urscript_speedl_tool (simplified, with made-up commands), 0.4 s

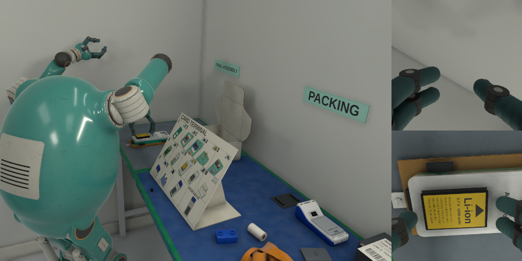R -262 595 1523, 2 100 1, 91 -2 41, 78, tips 0 -48 145, 12 46 146, -12 47 147. L -496 168 1665, 54 -23 81, -59 -79 17, 33, tips 0 26 146, 12 -24 147, -12 -25 147. Base. Camera 659, 1 35 94, 100 -4 0

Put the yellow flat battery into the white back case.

right: speedl(in_tool([0.000, -0.009, -0.001, 0.00, 0.00, 0.00]), a=5)
right: rq_move(99)
right: set_thumb([0.000, 0.000, 0.000])
right: set_index([0.000, 0.000, 0.000])
right: set_middle([0.000, 0.000, 0.000])
left: speedl(in_tool([0.000, 0.000, 0.000, 0.00, 0.00, 0.00]), a=5)
left: rq_move(188)
left: set_thumb([0.000, 0.000, 0.000])
left: set_index([0.000, 0.000, 0.000])
left: set_middle([0.000, 0.000, 0.000])
set_base([0.000, 0.000, 0.000])
